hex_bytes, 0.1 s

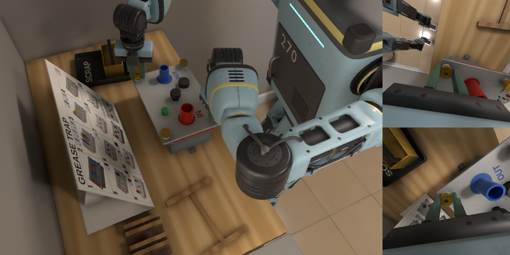R -146 720 730, 0 100 0, 100 0 0, 27. L 112 721 571, 0 100 -1, -90 0 -44, 29. Base. Camera 1705, 4 81 58, 100 -5 0

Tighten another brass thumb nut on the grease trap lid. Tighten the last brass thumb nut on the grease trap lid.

8017FA801801805AD3CC68008008007FD7FDAC5CB2800800800
